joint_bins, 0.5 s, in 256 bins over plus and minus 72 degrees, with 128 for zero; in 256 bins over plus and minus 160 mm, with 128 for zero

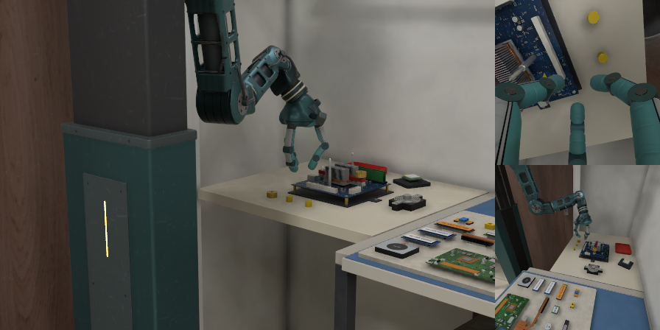R joints -18 6 103 -37 -92 -116, 434 47 82, 0 1 -100, -60 80 0, 35, tips 0 -26 153, 23 13 153, -22 13 153. Torso joints 768. Base. Camera -990 -1037 496, 73 64 -23, 66 -75 -1

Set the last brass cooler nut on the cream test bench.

153 158 103 120 105 148 60 128 128 128 128 128 128 128 128 128 128 128 128 128
